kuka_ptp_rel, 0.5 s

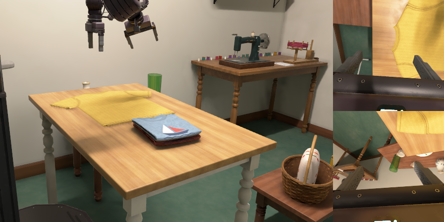R joints 37 13 -57 84 -32 -53 31, 571 88 1049, 54 33 -78, -80 50 -33, 110. L joints 68 60 -92 102 -70 -15 129, 420 289 1002, 0 0 -100, 0 -100 0, 110. Torso joints 946. Base. Camera -223 -1171 1211, 57 76 -32, 81 -59 5

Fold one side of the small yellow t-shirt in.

R: PTP_REL {A1 21.08, A2 8.42, A3 -24.33, A4 -6.62, A5 -21.64, A6 27.67, A7 7.96}
L: PTP_REL {A1 0.16, A2 0.19, A3 0.10, A4 0.24, A5 -0.22, A6 0.10, A7 0.08}
SET_torso({t1 -1.8})
